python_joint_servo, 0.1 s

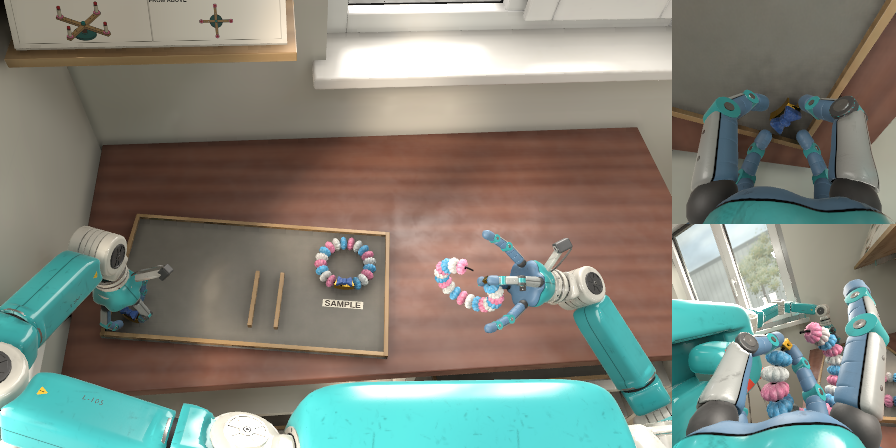R joints 18 33 -17 116 144 -58 78, 343 -104 225, -16 89 42, 38 45 -81, 6, tips 0 -9 123, 76 0 122, 0 10 123, -76 0 122. L joints 62 98 -77 103 -82 68 -103, 392 527 35, 1 1 -100, -51 -86 -1, 44, tips 0 29 123, 29 0 123, 0 -29 123, -29 0 123. Torso joints 367. Base. Camera -138 196 1080, 57 -5 -82, -3 -100 4
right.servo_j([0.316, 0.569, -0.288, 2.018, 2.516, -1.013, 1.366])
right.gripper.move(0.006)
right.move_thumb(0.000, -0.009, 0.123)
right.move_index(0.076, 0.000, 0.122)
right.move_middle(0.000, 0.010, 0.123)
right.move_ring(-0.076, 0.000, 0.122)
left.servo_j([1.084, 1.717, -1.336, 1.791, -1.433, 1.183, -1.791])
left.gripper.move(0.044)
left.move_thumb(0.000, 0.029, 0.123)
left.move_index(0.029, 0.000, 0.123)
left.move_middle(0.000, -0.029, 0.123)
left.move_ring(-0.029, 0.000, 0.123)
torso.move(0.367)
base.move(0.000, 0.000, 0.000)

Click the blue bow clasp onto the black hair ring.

right.gripper.move(0.000)
right.move_thumb(0.000, -0.003, 0.119)
right.move_index(0.075, 0.000, 0.122)
right.move_middle(0.000, -0.001, 0.117)
right.move_ring(-0.075, 0.000, 0.122)
left.servo_j([1.083, 1.718, -1.336, 1.792, -1.434, 1.182, -1.791])
left.gripper.move(0.042)
left.move_thumb(0.000, 0.027, 0.123)
left.move_index(0.027, 0.000, 0.123)
left.move_middle(0.000, -0.027, 0.123)
left.move_ring(-0.027, 0.000, 0.123)
